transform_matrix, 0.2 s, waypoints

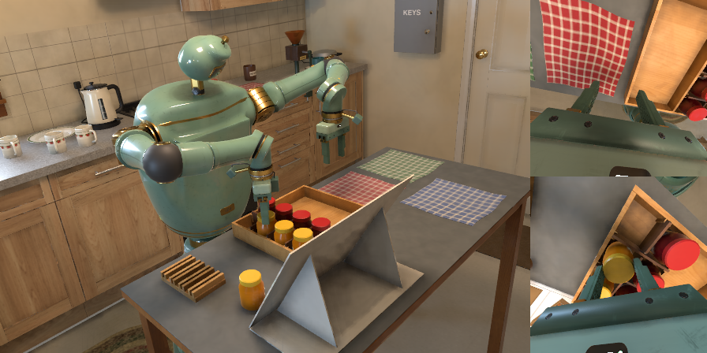R 390 -34 97, 0 0 -100, -70 71 0, 51. L 381 294 165, 1 0 -100, 0 -100 0, 66. Base. Camera 1242 -782 716, -68 61 -40, 69 72 -9
right matrix: -0.710 -0.704 0.004 0.390 -0.704 0.710 0.004 -0.034 -0.006 0.000 -1.000 0.097; gripper: 0.051
left matrix: 1.000 -0.003 0.009 0.381 -0.003 -1.000 0.001 0.294 0.009 -0.001 -1.000 0.165; gripper: 0.066
base: 0.000 0.000 0.000

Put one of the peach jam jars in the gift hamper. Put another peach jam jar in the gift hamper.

right matrix: -0.710 -0.704 0.004 0.390 -0.704 0.710 0.005 -0.034 -0.006 0.000 -1.000 0.092; gripper: 0.041
left matrix: 1.000 -0.003 0.009 0.380 -0.003 -1.000 0.001 0.294 0.009 -0.001 -1.000 0.165
